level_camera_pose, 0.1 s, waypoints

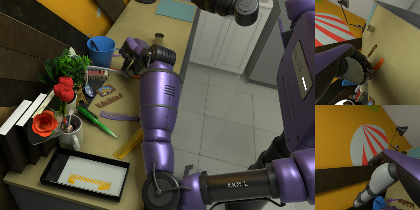R 62 388 1045, -99 12 -2, -3 -11 99, 168, tips 26 -18 216, 37 182 218, 7 183 219, -22 184 213, -49 181 180. L -31 801 1012, -50 85 18, -3 19 -98, 0, tips 26 -68 217, 42 -94 219, 11 -95 219, -17 -73 99, -39 -73 90. Camera 836, 10 70 71, 99 -14 0
R516597511401512498497489599168t500500500i500500500m500500500r500500500l500500500 L492700503450585518497519402000t500500500i500500500m500500500r500500500l500500500

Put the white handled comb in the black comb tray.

R515597511401512498497489599168 L493700503451585519497520402001t504468488i496515494m499515493r500498499l501501501
